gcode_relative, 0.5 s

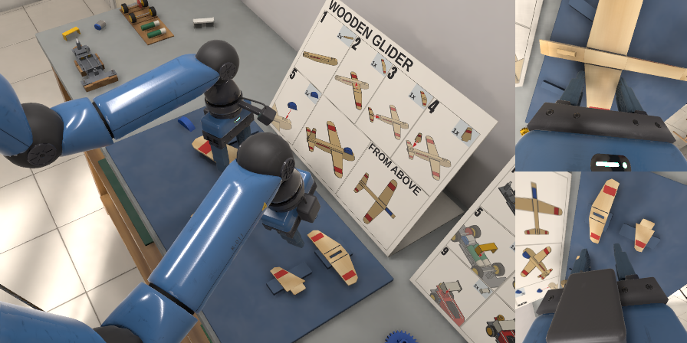R 546 -38 82, 34 -1 -94, -82 -49 -29, 46. L 549 195 34, 4 -13 -99, -94 -34 1, 56. Base. Camera 217 -419 811, 35 55 -76, 85 -53 0

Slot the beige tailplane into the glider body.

T1 G91 G1 X27.5 Y-70.3 Z-8.6 A5.8 B15.9 C-31.4 S45.6
T2 G91 G1 X0.0 Y0.0 Z0.0 A0.0 B0.0 C0.0 S46.8
